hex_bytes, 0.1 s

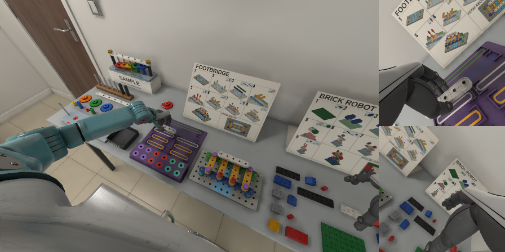R 414 416 104, 0 100 0, 43 0 90, 96, tips 15 -12 123, 21 106 124, 4 106 125. L -121 596 493, 1 100 3, -44 3 -90, 20, tips 14 -29 124, 24 -64 125, 7 -64 125. Base. Camera 670, 0 77 64, 100 0 0

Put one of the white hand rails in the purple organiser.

8008008008008008000008008008008008008008008008007BA7EC890800800800F38800800800800800800800800800800800800
